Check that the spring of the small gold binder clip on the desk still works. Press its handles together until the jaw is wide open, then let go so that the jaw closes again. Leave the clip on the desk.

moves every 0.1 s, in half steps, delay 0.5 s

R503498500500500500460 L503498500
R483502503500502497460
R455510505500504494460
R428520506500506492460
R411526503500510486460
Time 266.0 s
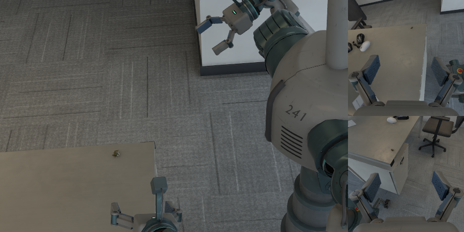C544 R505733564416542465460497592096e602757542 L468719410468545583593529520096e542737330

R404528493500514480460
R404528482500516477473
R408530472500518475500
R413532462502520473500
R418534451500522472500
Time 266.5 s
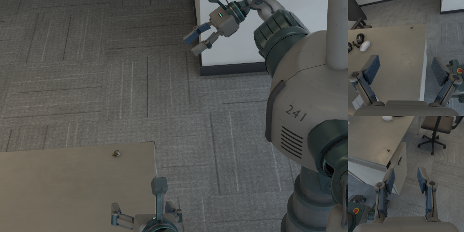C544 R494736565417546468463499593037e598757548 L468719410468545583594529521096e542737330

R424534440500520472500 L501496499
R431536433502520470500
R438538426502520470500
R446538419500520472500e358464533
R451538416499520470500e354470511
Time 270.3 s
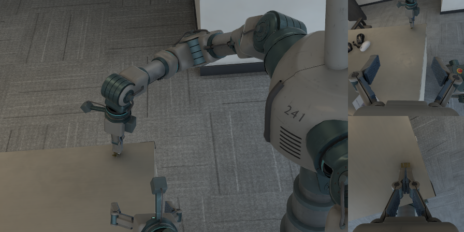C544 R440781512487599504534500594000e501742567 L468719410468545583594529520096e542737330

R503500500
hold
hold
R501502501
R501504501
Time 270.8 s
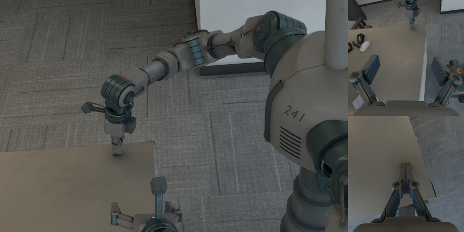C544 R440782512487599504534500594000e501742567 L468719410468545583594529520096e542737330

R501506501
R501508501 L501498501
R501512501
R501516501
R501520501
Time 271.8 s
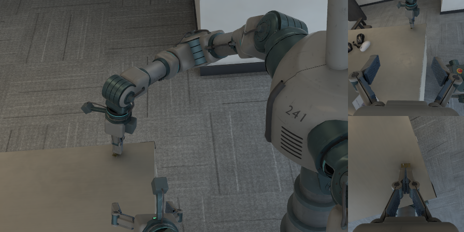C544 R440782512486599504534501594000e501742567 L468719410468545583593529521096e542737330

R500528503
R500532503
R499536504
R497540506
hold
hold
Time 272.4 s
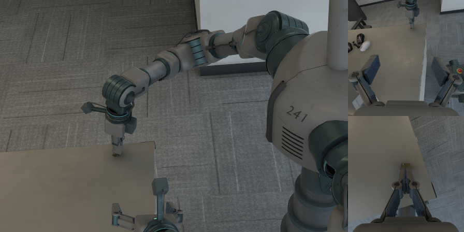C544 R440782512486599504534501594000e501742567 L468719410468545583593529521096e542738330

hold
R497538506
hold
R496540507
hold
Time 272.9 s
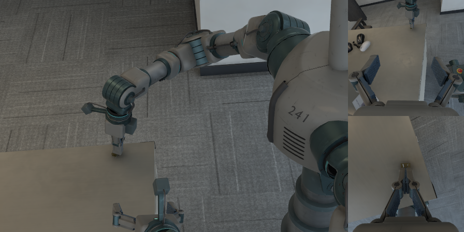C544 R440783512486599504534501594000e501743567 L469719410468545583593529521096e542738330

hold
hold
hold
R497532508
R496500510
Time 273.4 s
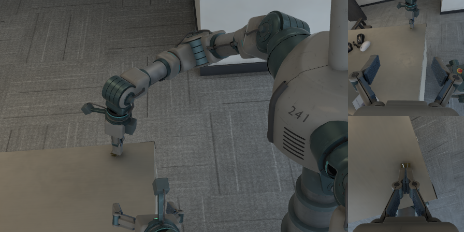C544 R440783512486599504534501594000e501743567 L469719410468545583593529521096e542738330

R496466510
R506460503
R523466495
R520484495
R509494497
hold
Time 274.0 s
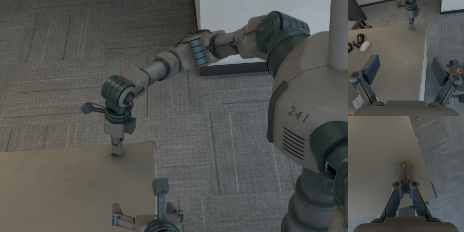C544 R440782512486599504534501594000e501742567 L468719410468545583593529521096e542738330

hold
hold
hold
R503482500500500508540
R503464500500500517540
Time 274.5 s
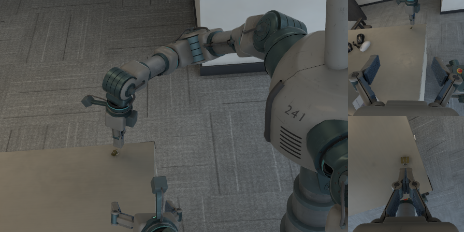C544 R442777512486599504534500594000e500740568 L468719410468545583594529520096e542737330

R501446501500500525540
R504438501500500531540
R507434501500500534540
R508434500498500535540
R513434502498500535527
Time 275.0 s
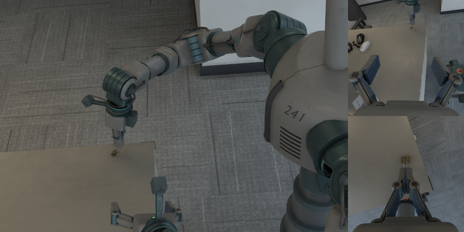C544 R442775512484599504534501594000e500740569 L468719410468545583594529520096e542737330

R516438502500500534500
R514450500500502525500
R513466502500502517500
R508482500500500508500
hold
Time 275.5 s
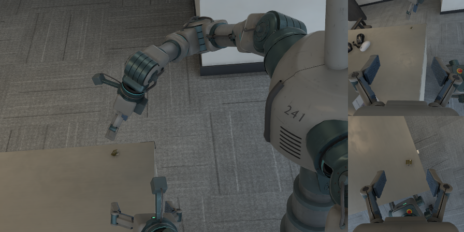C544 R442759512457590504532511594087e504735575 L468719410468545583594529520096e542737330

hold
hold
hold
hold
hold
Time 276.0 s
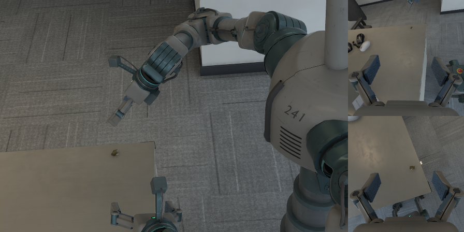C544 R446748512439579504529517594096e507732579 L468719410468545583594529520096e542737330

hold
hold
hold
hold
hold
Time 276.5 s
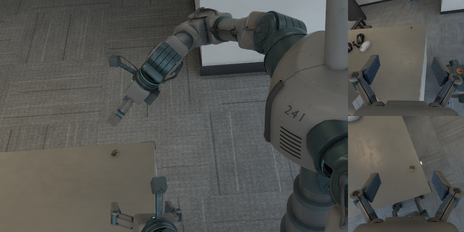C544 R446748512439579504529517594096e507732579 L468719410468545583594529520096e542737330

hold
hold
hold
hold
hold
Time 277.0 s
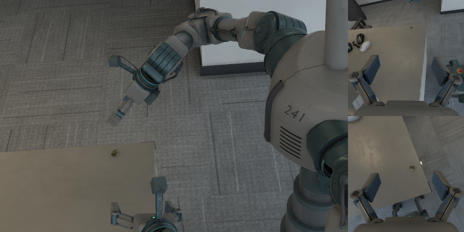C544 R446749512439579504529517594096e507732579 L468719410468545583594529520096e542737330

done
